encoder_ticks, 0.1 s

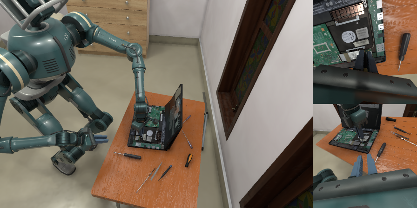R joints -3 40 -34 114 -126 28 -27, 393 -85 134, 52 71 -48, 80 -60 -1, 14. L joints 77 14 -119 67 90 -55 -127, 504 91 62, 1 0 -100, -5 -100 0, 9. Torso joints 239. Base. Camera 894 -559 1069, -30 64 -71, 88 47 5
2009,2503,1662,3346,618,2364,1736,14,2928,2205,695,2806,3073,1417,604,9,239,0,0,2048

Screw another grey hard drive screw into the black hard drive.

2009,2503,1662,3347,617,2365,1736,14,2930,2205,695,2808,3073,1410,609,0,239,0,0,2048
